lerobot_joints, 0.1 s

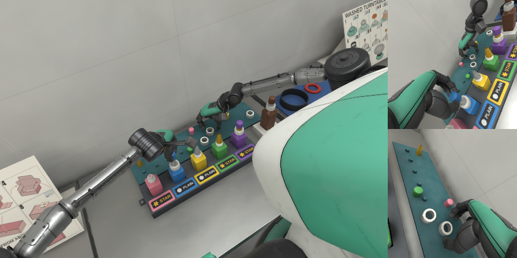R joints 92 34 -118 72 98 -24 -1, 612 -137 45, 0 0 -100, 80 61 0, 46, tips 14 16 124, 24 77 125, 6 77 125, -10 40 66, -22 39 59. L joints 98 53 -103 118 61 -50 46, 480 89 178, 0 -2 -100, -86 51 -1, 15, tips 15 -33 123, 24 -64 125, 6 -62 124, -10 -43 56, -22 -42 51. Torso joints 284. Base. Camera 45 194 776, 61 -27 -74, -50 -86 -10
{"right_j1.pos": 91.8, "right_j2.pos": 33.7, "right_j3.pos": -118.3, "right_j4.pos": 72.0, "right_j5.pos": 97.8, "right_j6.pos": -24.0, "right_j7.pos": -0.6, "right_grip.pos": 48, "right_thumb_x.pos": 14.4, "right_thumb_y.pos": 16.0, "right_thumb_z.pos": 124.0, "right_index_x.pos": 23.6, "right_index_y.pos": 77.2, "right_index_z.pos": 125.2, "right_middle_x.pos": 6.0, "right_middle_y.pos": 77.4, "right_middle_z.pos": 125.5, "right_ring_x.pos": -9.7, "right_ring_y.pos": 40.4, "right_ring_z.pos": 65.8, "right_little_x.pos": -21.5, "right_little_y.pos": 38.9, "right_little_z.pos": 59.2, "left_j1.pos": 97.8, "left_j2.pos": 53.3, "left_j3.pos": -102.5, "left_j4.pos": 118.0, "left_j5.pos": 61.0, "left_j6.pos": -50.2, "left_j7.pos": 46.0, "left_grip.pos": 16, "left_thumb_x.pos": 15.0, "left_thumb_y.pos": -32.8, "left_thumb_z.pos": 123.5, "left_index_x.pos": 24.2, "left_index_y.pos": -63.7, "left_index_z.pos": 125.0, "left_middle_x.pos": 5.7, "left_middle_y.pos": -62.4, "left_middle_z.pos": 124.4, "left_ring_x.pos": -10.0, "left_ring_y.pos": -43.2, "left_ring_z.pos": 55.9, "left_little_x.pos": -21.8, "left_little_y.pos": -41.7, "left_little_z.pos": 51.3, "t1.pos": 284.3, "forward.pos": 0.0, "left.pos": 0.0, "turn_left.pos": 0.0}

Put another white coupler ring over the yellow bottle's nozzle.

{"right_j1.pos": 89.7, "right_j2.pos": 32.1, "right_j3.pos": -119.0, "right_j4.pos": 69.3, "right_j5.pos": 99.5, "right_j6.pos": -22.0, "right_j7.pos": -2.6, "right_grip.pos": 36, "right_thumb_x.pos": 15.4, "right_thumb_y.pos": 24.0, "right_thumb_z.pos": 124.0, "right_index_x.pos": 23.6, "right_index_y.pos": 69.2, "right_index_z.pos": 125.2, "right_middle_x.pos": 6.0, "right_middle_y.pos": 68.4, "right_middle_z.pos": 125.5, "right_ring_x.pos": -9.8, "right_ring_y.pos": 40.5, "right_ring_z.pos": 65.2, "right_little_x.pos": -20.8, "right_little_y.pos": 39.5, "right_little_z.pos": 59.5, "left_j1.pos": 95.8, "left_j2.pos": 53.0, "left_j3.pos": -103.5, "left_j4.pos": 117.4, "left_j5.pos": 57.9, "left_j6.pos": -48.5, "left_j7.pos": 47.4, "left_grip.pos": 1, "left_thumb_x.pos": 17.8, "left_thumb_y.pos": -45.7, "left_thumb_z.pos": 118.6, "left_index_x.pos": 22.2, "left_index_y.pos": -54.7, "left_index_z.pos": 122.1, "left_middle_x.pos": 5.4, "left_middle_y.pos": -56.7, "left_middle_z.pos": 122.2, "left_ring_x.pos": -10.1, "left_ring_y.pos": -43.5, "left_ring_z.pos": 55.6, "left_little_x.pos": -21.2, "left_little_y.pos": -40.8, "left_little_z.pos": 52.0, "t1.pos": 285.2, "forward.pos": -0.1, "left.pos": 0.0, "turn_left.pos": 0.0}
